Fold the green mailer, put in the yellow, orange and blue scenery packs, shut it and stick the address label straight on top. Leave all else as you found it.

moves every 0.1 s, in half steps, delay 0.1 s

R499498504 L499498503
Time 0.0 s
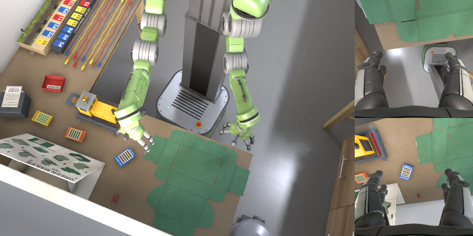C567 R462812356500600500587500450126t518426647i518574647m482574647r482426647e472764432 L574839368500600500413500550126t518574647i518426647m482426647r482574647e569797443

B499502500
B498508499
B495516499
B493525498
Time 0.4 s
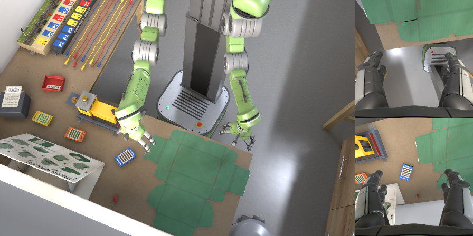C567 R463812357500600500587500450126t518426647i518574647m482574647r482426647e474764431 L575839368500600500413500550126t518574647i518426647m482426647r482574647e570797442

B490533498
B488541498
R506498500 B486547497
B484552497
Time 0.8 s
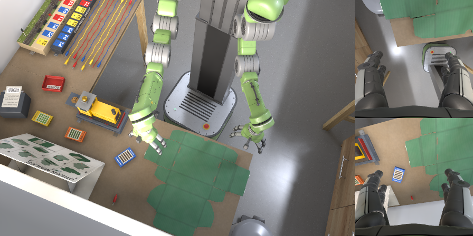C567 R477811353500600500586500450126t518426647i518574647m482574647r482426647e486764429 L589839364500600500414500550126t518574647i518426647m482426647r482574647e582797439

L503500501 B483556496
B482560496
B482562496
B481563496
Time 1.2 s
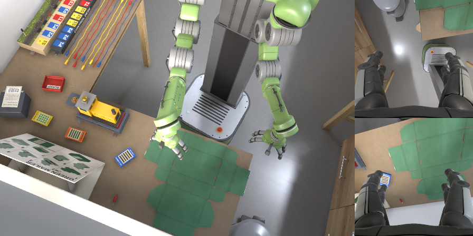C567 R496811349500600500586500449126t518426647i518574647m482574647r482426647e508764424 L608839359500600500414500551126t518574647i518426647m482426647r482574647e605797433

B481563496
B482563496
B482560496
B483556496
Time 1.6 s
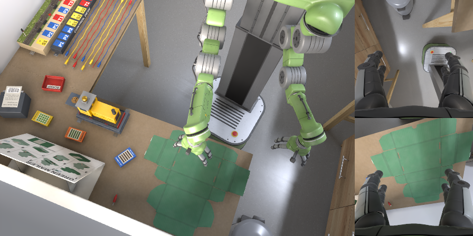C567 R524811342500600500585500448126t518426647i518574647m482574647r482426647e534764418 L637839350500600500415500552126t518574647i518426647m482426647r482574647e631797426

B484552497
B487547497
B488540497
B490532498
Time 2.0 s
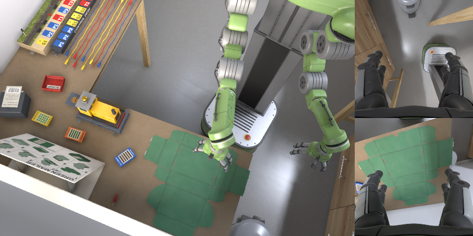C567 R542811338500600500585500447126t518426647i518574647m482574647r482426647e555764412 L654839345500600500415500553126t518574647i518426647m482426647r482574647e652797420

B492525499
B495517499
B498509499
hold
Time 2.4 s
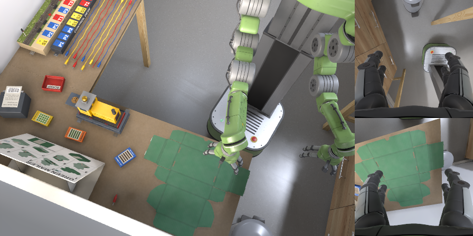C567 R553811335500600500584500446126t518426647i518574647m482574647r482426647e566764410 L665839342500600500416500554126t518574647i518426647m482426647r482574647e663797416

hold
hold
hold
hold
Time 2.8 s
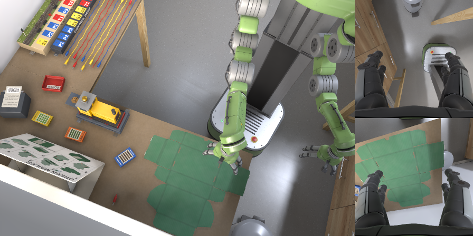C567 R552812335500600500584500446126t518426647i518574647m482574647r482426647e567764409 L665839342500600500416500554126t518574647i518426647m482426647r482574647e663797416

hold
hold
hold
hold
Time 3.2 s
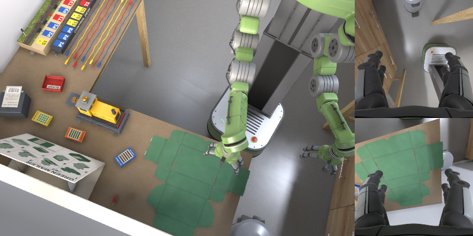C567 R553811335500600500584500446126t518426647i518574647m482574647r482426647e567764409 L665839341500600500416500554126t518574647i518426647m482426647r482574647e664797416

hold
R495500504499498503500
R484504502498494507500
R468508501498488513500
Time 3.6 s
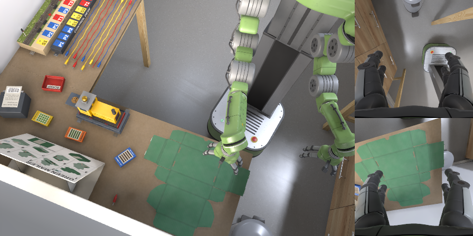C567 R552812335499600500585501447126t518426647i518574647m482574647r482426647e567764409 L665839341500600500416500554126t518574647i518426647m482426647r482574647e664797416

R451512501497482520500
R434514498498476529500
R419516499498468537500
R406512500501462544500
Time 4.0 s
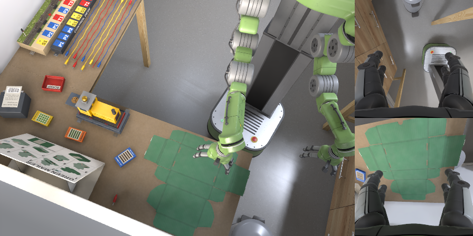C567 R541815334483599498590515460126t518426647i518574647m482574647r482426647e566767410 L665839341500600500416500554126t518574647i518426647m482426647r482574647e664797416

R396506499503456550500e496538512
R385496499508452557500
R379486501515448565500
R379470499524444572500
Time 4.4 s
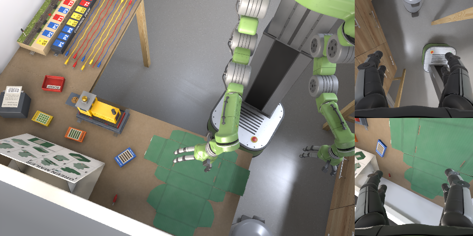C567 R521816333456589492589543486126t518426647i518574647m482574647r482426647e565773413 L665839342500600500416500554126t518574647i518426647m482426647r482574647e664798416

R385460499532442578500
R393444498543440584500
R406432498553440589500
R426422495562442595500
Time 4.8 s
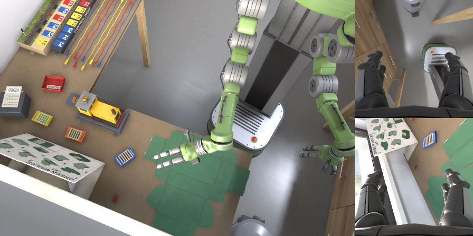C567 R494805332418554481544581538126t518426647i518574647m482574647r482426647e564781417 L665839342500600500416500554126t518574647i518426647m482426647r482574647e664798416

R450418492570446600500
R476416487578450606500
R501420480585456607500
R527428473589462611500
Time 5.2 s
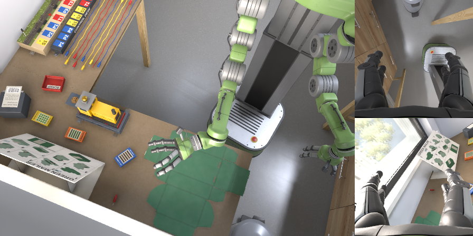C567 R485789329407511465479562576126t518426647i518574647m482574647r482426647e564789425 L665839342500600500416500554126t518574647i518426647m482426647r482574647e664798416

R545440467589468612500
R559456464587472613500
R566474459585474612500
R568488459580476609500
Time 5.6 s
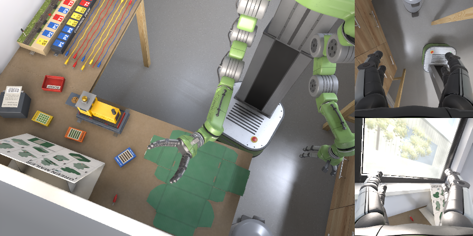C567 R495776320429473435445464575126t518426647i518574647m482574647r482426647e564795433 L665839342500600500416500554126t518574647i518426647m482426647r482574647e664798416

R560504459577480606500
R552520462573480601500
R540534471571482596500e479544501
R527546482569482590500e481516505
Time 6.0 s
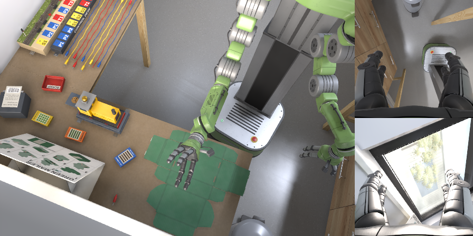C567 R507778311461474411487406533126t518426647i518574647m482574647r482426647e562802437 L665839342500600500416500554126t518574647i518426647m482426647r482574647e664798416

R525554487567478593500
R509568501565480587500
R493570511561482576500
R482576521561482569500
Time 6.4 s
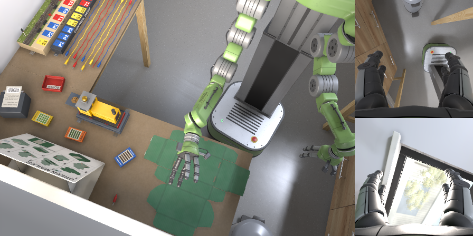C567 R511791308481501402544411490126t518426647i518574647m482574647r482426647e558804437 L665839342500600500416500554126t518574647i518426647m482426647r482574647e664797416

R475576530558484562500
R470572541556484556500
R466564546552486549500
R464558549548486544500
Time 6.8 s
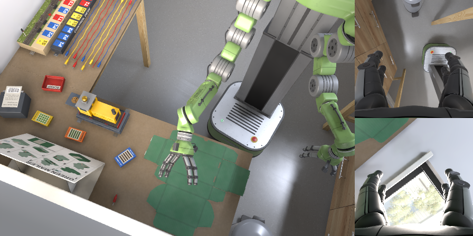C567 R505807315485533407579447468126t518426647i518574647m482574647r482426647e555803438 L665839342500600500416500554126t518574647i518426647m482426647r482574647e664797416

R464552549543488538500
R468542546539488531500
R471534542532490525500
R475526537528492520500
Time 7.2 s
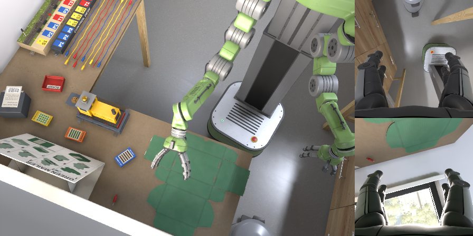C567 R499817324482553417591476465126t518426647i518574647m482574647r482426647e552801438 L665839342500600500416500554126t518574647i518426647m482426647r482574647e664797416

R481518530523494515500
R487510522515496512500
R494506513
R498502507503500501500
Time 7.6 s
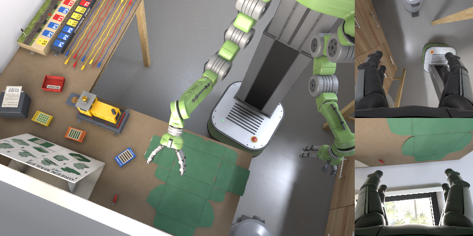C567 R494822330479564426594494467126t518426647i518574647m482574647r482426647e551800438 L665839342500600500416500554126t518574647i518426647m482426647r482574647e664797416

hold
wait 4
R501496504
hold
hold
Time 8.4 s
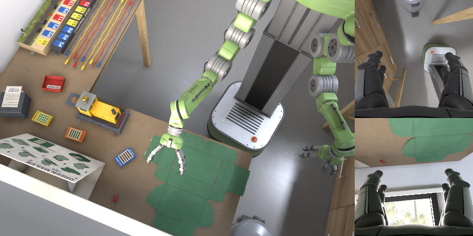C567 R494822331479564426594494467126t518426647i518574647m482574647r482426647e551800438 L665839342500600500416500554126t518574647i518426647m482426647r482574647e664797416

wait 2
L492500496499500503500
L471504485497500510500
L442508470493502517500
Re499498498 L414508455491504527500e495514468
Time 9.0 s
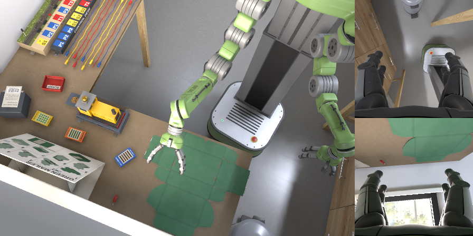C567 R494822331479564426594494467126t518426647i518574647m482574647r482426647e551800438 L664839341499600500416499554126t518574647i518426647m482426647r482574647e663797415

L386504443489504534500
L358496436490504542500
L334484434490504548500
L318470436492502554500
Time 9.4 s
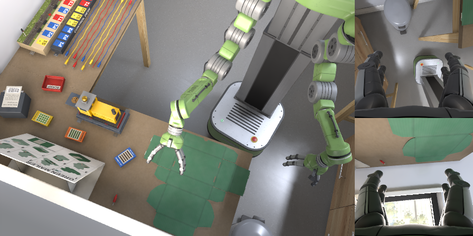C567 R494822331478564426594494467126t518426647i518574647m482574647r482426647e551800438 L640841329476597494419483556126t518574647i518426647m482426647r482574647e662799407

L308454444495502557500
L307440453500502559500
L314428463504502558500
L327418473504500554500
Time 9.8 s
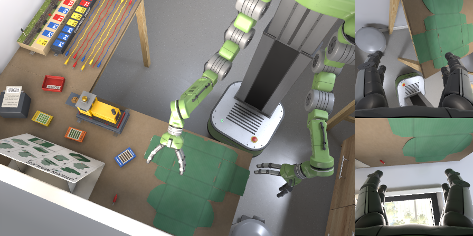C567 R494822331478564426594494467126t518426647i518574647m482574647r482426647e551800439 L606834318446584492429460558126t518574647i518426647m482426647r482574647e655798395

L347416483507500549500
L369422492509500542500
L397432497508500533500
L426448501505500526500
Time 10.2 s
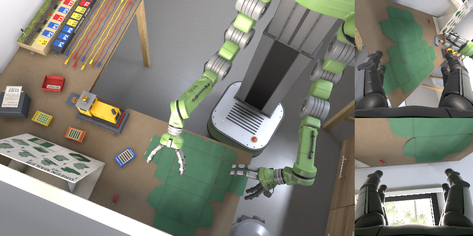C567 R494822331478564426594494467126t518426647i518574647m482574647r482426647e551800439 L568816312419559498450433555126t518574647i518426647m482426647r482574647e647793385

L458466502504500516500
L484486504
hold
L501498502499500503500
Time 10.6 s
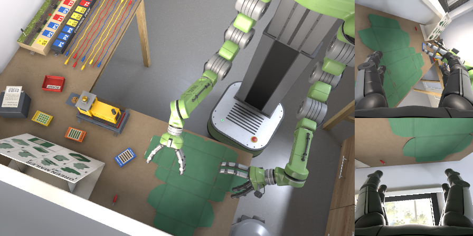C567 R494822331479564426594494467126t518426647i518574647m482574647r482426647e551800439 L557809312413549500458426553126t518574647i518426647m482426647r482574647e643791382

hold
hold
Lt500504498i500496498m500496498r500504498
Lt500513492i500487493m500487493r500513493
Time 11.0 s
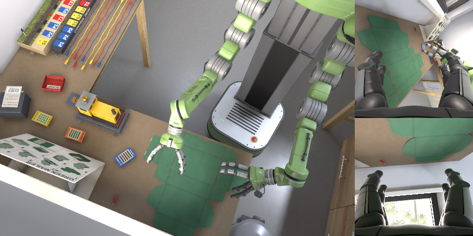C567 R494822331479564426594494467126t518426647i518574647m482574647r482426647e551800439 L557809312412548500459426553126t518574647i518426647m482426647r482574647e643792382

Lt500521486i500478487m500478487r500522487
Lt500522484i500477485m500477485r500523485
Lt500515488i500484488m500484488r500516488
Lt500506494
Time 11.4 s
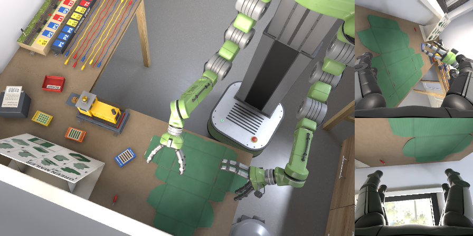C567 R494822331479564426594494467126t518426647i518574647m482574647r482426647e551800439 L557809312412548500459426553126t518595633i518406635m482406635r482594635e643792382

hold
hold
hold
R501506502e499506496 L501506502e499506496
R501520502e499520496 L501520502e499520496
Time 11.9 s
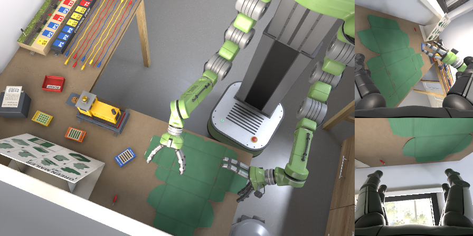C567 R494822331479564426594494467126t518426647i518574647m482574647r482426647e551800439 L557809312412548500459426553126t518601627i518400630m482400630r482601630e643792382

R501536502e499536496 L501536502e499536496
R501548502e499544498 L501548502e499546498
R501556502e499548498 L501556502e499548498
R501552502e499546498 L503552503e499546498
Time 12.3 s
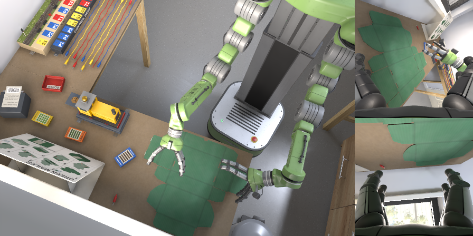C567 R494829331479564426594494467126t518426647i518574647m482574647r482426647e551807439 L557816312412548500459426553126t518601627i518400630m482400630r482601630e643798382

R503544503e499544498 L503542503e499544498
R503538503e499542496 L501538502e499542496
R501540502e499542496 L501540502e497542497
R501542502e499542496 L501542502e499544496
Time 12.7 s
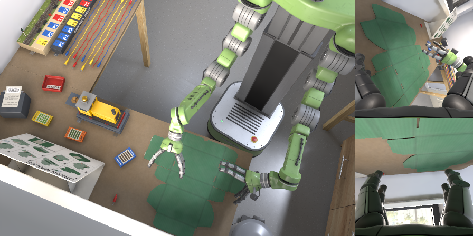C567 R495839331479564426594494467126t518426647i518574647m482574647r482426647e551816439 L557826312412548499459426553126t518601627i518400630m482400630r482601630e644808383

R501536502e499540496 L501536502e499542496
R501522502e498532494 L501522502e499532496
hold
hold
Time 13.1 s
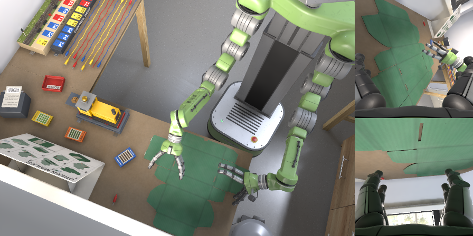C567 R494847331479564426594494467126t518426647i518574647m482574647r482426647e551825439 L557833312412548499459426553126t518601627i518400630m482400630r482601630e643816382

hold
hold
hold
R503518501 L503518503
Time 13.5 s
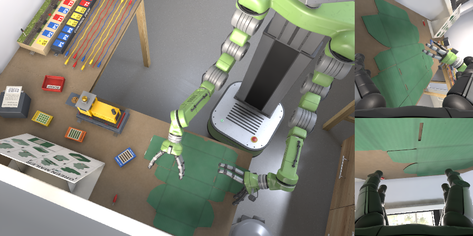C567 R494847331478564426594494467126t518426647i518574647m482574647r482426647e551825439 L557833312412548499459426553126t518601627i518400630m482400630r482601630e643816382

R507536502 L506536504
R510548503 L506546504500498500500
R510542505 L506540506
R516526509500498500500 L508526516
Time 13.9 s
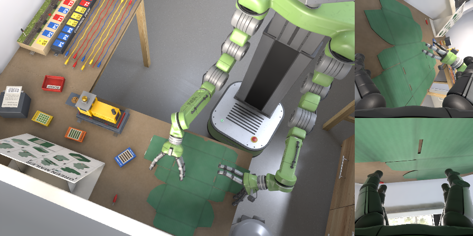C567 R495853331479564426594494467126t518426647i518574647m482574647r482426647e552827440 L558839313412548499459426553126t518601627i518400630m482400630r482601630e644818383

R526508512 L513510523
R533500509 L523504522m500497498
R539500507 L536504512
R547500506 L547504506m500496497
